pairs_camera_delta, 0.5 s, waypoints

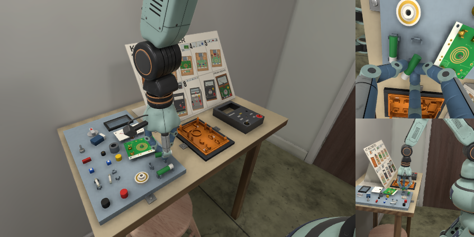R -40 87 520, 0 83 56, -26 -54 80, 7, tips 0 -21 146, 6 4 146, -6 4 146. Camera 399, -1 -83 -55

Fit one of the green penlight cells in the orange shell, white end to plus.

position x=+44 y=-11 z=+16 rotation rx=+1.2 ry=+34.2 rz=+25.1 grip=-7 thumb thumb_x=+0 thumb_y=+11 thumb_z=-5 index index_x=-12 index_y=-8 index_z=-7 middle middle_x=+13 middle_y=-8 middle_z=-8
